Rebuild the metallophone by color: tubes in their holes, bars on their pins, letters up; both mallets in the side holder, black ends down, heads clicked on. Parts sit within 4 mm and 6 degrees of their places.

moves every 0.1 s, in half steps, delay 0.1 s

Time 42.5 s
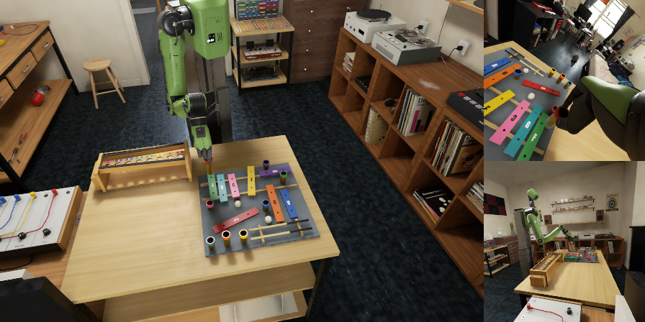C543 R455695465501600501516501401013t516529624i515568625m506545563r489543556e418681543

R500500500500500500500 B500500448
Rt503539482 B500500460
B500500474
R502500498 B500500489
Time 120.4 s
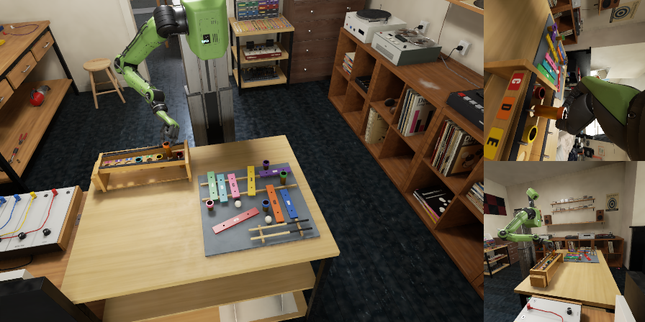C543 R409703500477567430594496465014t516527624i515566625m506545563r490543555e350654595

R504500497499506506500
R504502499499506506500
hold
R500504500
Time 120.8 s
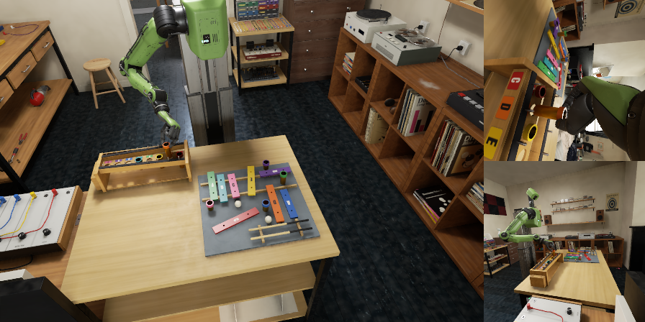C543 R409703499471566431592499461014t516527624i515566625m506545563r490543555e355658597

R500508500500502500500
R500512500
R502520500500504500500
R502530500500504500500
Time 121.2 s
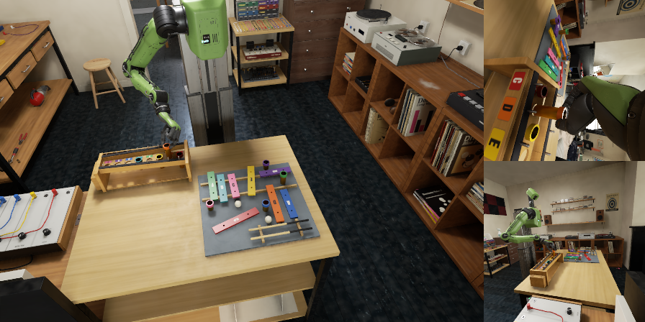C543 R409704499470566431592500460014t516527624i515566625m506545563r490543555e357660598

R502534500500504500500
R500536500500504500500
R500536500500504500500
R502532500
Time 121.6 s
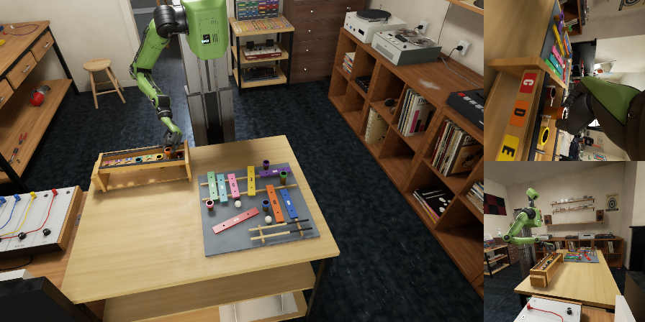C543 R409712499468566432590500457014t516527624i515566625m506545563r490543555e364665602

R502520500500502500500
hold
hold
hold
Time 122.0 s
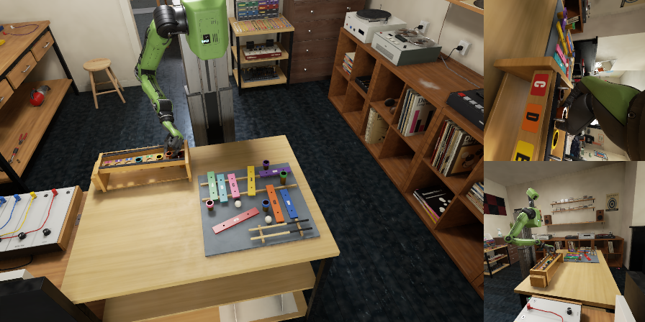C543 R409716499467566433590500455014t516527624i515566625m506545563r490543555e369668603

Rt502522493i503478493
Rt499500500i500499500
Rt500499500i500502500
Rt500498500i500502500
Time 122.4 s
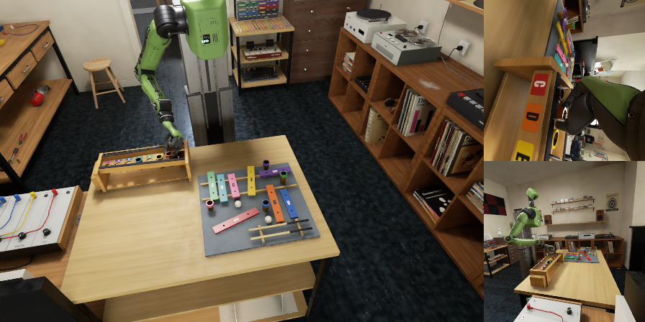C543 R409716499467566433590500455015t516526624i515567626m506545563r490543555e368668603

Rt500497500i500503500
Rt500492500i500507500m500499503r500499503
Rt500494500m500499506r500498506
Rt500497500i500504500r500498508
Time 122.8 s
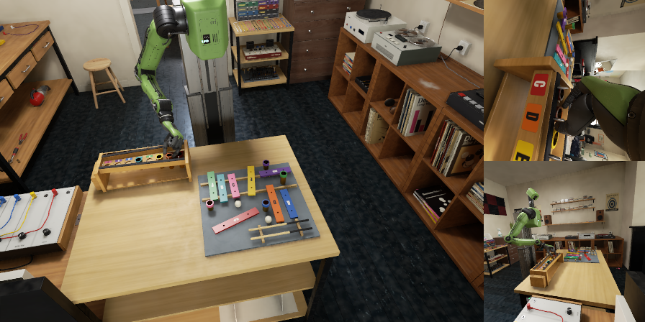C543 R409716499467566433590500456021t515521624i515571626m506545563r490543556e368668603

Rm500500506r500498506
Rt500501500i500499500m500500505r500499505
R500492500m500499505
R498476500500498500500
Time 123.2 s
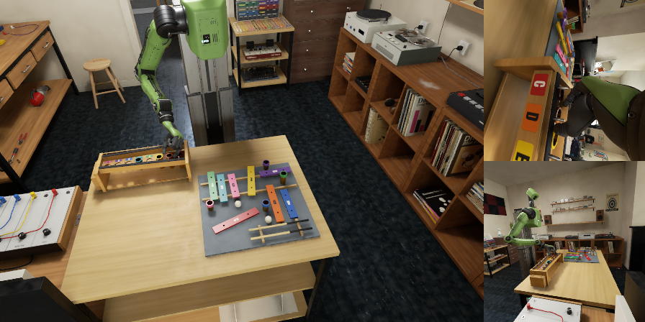C543 R409716499467566433590500456026t515518624i515575626m506544571r490540564e368668603

R501458496
R505444489501502496500m500500501
R513448473501510490500
R522464456502520486500
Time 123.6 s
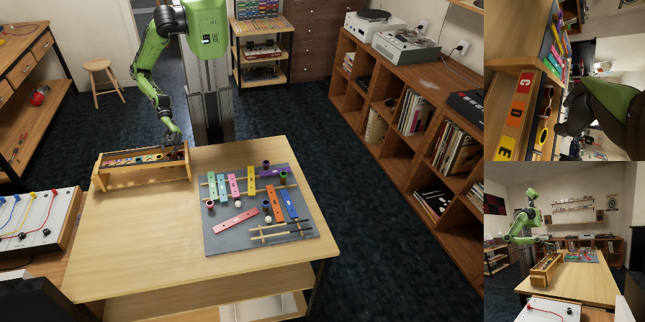C543 R410708498468566433590499456025t515519624i515574626m506543574r490540566e363665600

R529482443502526482500
R534492438505528480500
R538498438509526479500
R540502439511524479500
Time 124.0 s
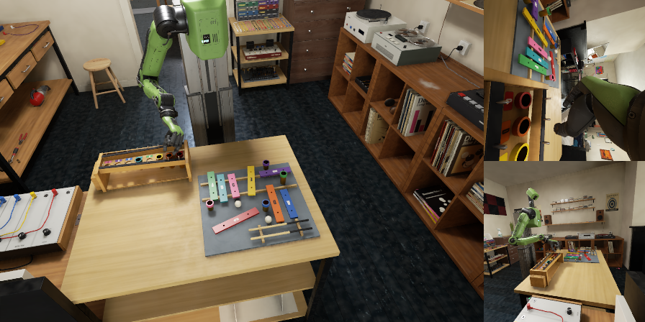C543 R415703488465572440580489441025t515519624i515574626m506543574r490540566e375675592

R544510441513522477500
R548518444515520478500
R551524448517520478500
R553528448519518476500
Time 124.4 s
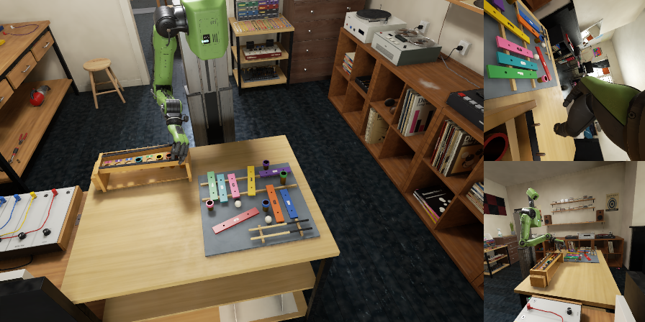C543 R425706475468583453566484427025t515519624i515574626m506543574r490540566e394683580

R550526452519516478500
R547522460516514482500
R534514472512510487500
R518506488
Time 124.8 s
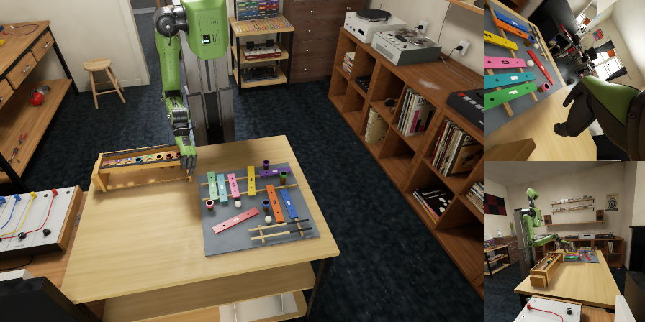C543 R436712466477592469554486417025t515519624i515574626m506543574r490540566e408685567

hold
R500500502500500500500
hold
B500500503
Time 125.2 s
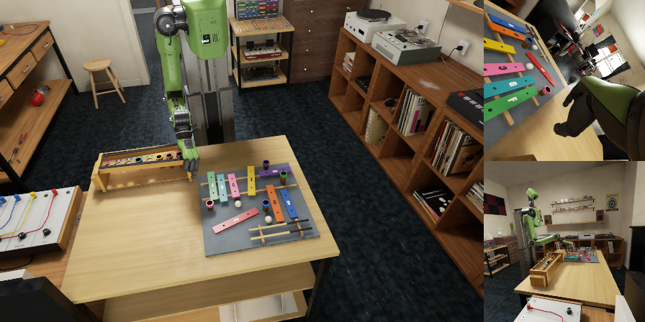C543 R438713464479594472552486416025t515519624i515574626m506543574r490540566e410685565

B500500513
B500500528
R502500500 B500500543
R504500501 B500500555
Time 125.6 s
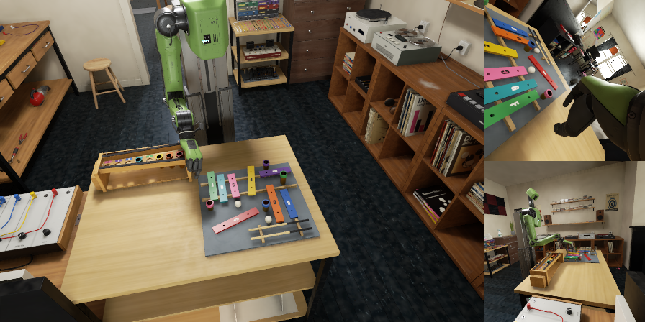C543 R443713464480594471555486418025t515519624i515574626m506543574r490540566e412685563

B500500564
B500500570
B500500573
R502500501 B500500573
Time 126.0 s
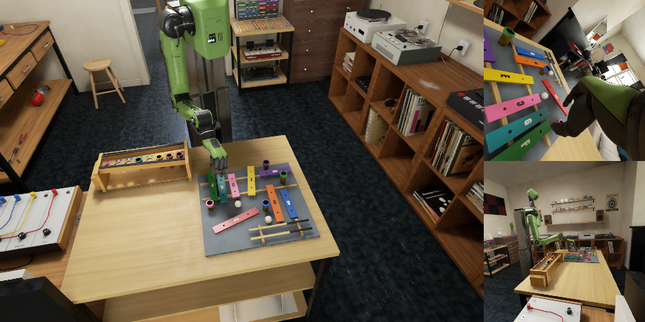C543 R470713465486594468569486429025t515519624i515574626m506543574r490540566e421685557

B500500569
B500500563
B500500553
B500500542
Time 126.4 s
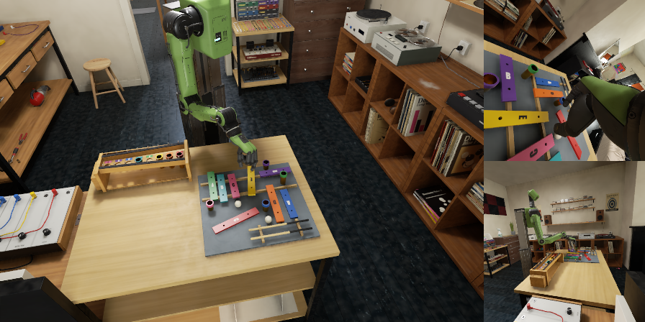C543 R499713472493594466583486445025t515519624i515574626m506543574r490540566e432685552

R497498501 B500500529
B500500514
R497500500
hold
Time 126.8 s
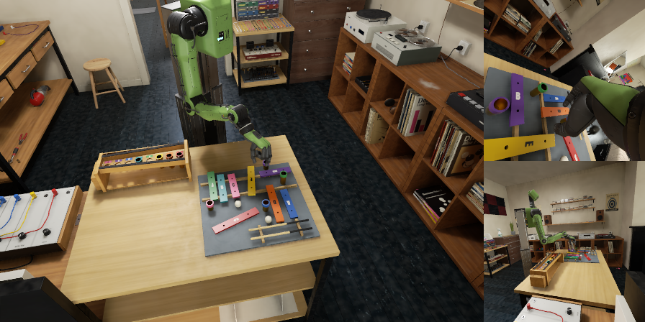C543 R511712477496594465587486453025t515519624i515574626m506543574r490540566e437685550

hold
hold
hold
R520508497507504498500
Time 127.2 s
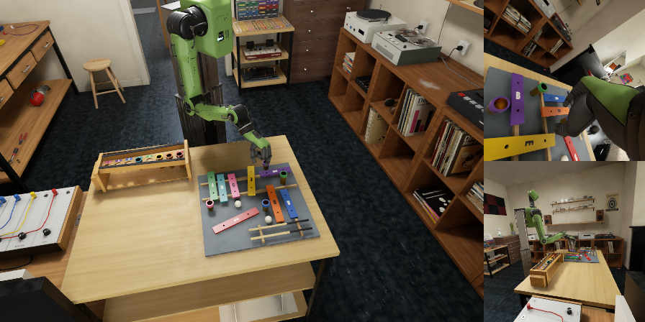C543 R511712477496594465587486453025t515519624i515574626m506543574r490540566e436685550

R540516493516510495500
R558520489525514494500
R570524488528516493500
R574526491528516493500
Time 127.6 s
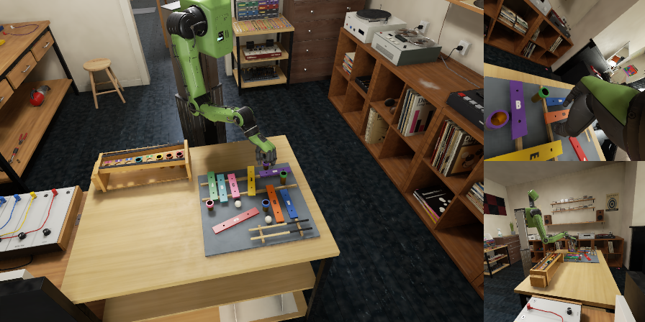C543 R518716476497597476584489446025t515519624i515574626m506543574r490540566e445683547

R571526496528516493500
R560524500524516495500
R543522503518512496500
R523514503510506497500
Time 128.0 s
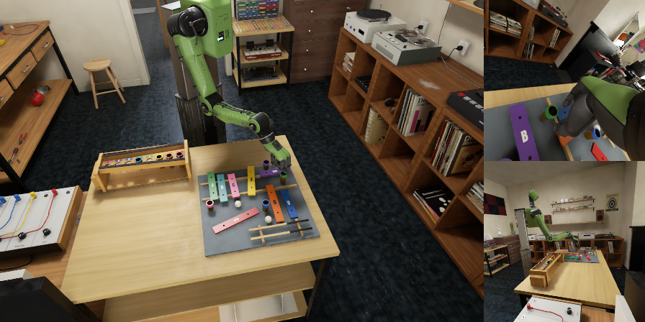C543 R533721476499600496576498435025t515519624i515574626m506543574r490540566e459679541

R507504500
hold
hold
R500512500
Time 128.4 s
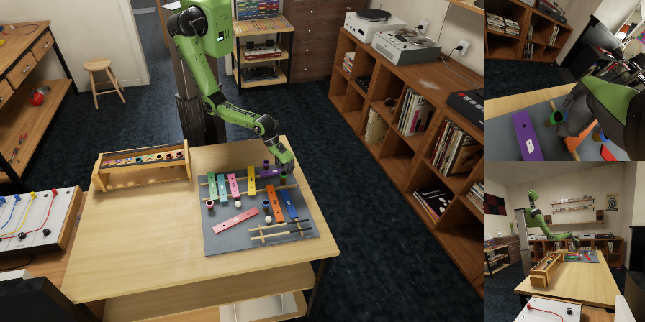C543 R536723476500600500574500433025t515519624i515574626m506543574r490540566e462677539

R500522500
R499526502
R500522500
R499516502
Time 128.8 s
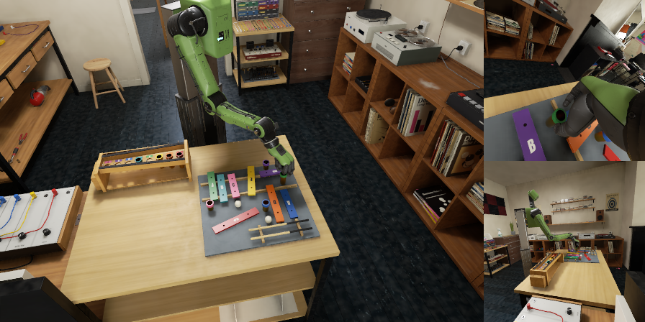C543 R536727476500600500574500433025t515519624i515574626m506543574r490540566e462677540

hold
hold
hold
Rt500505500i500494500
hold
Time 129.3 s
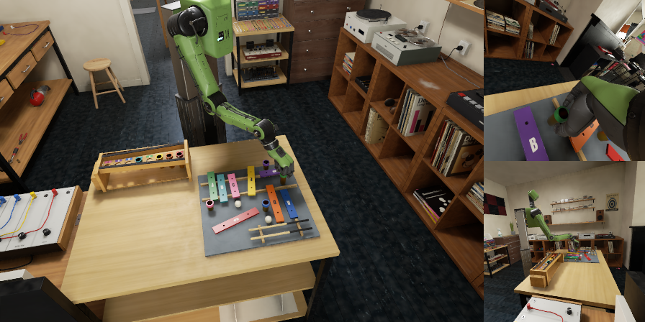C543 R536729477500600500574500433025t515519624i515574626m506543574r490540566e462677540

Ri500493500
Rt500504500i500493500
Rt499504500i500493500
Rt500507499i501491498
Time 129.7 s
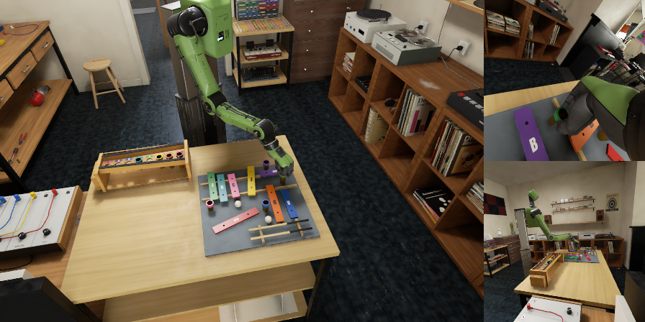C543 R536729477500600500574500433017t516523624i515568626m506543574r490540566e462677540

Rt502523493i504476491m500500497r500500498
Rt504538484i507464481r500500497
R501492498t505542481i507461479m500500497
R501476498t505543480i507460478m500500497r500500497
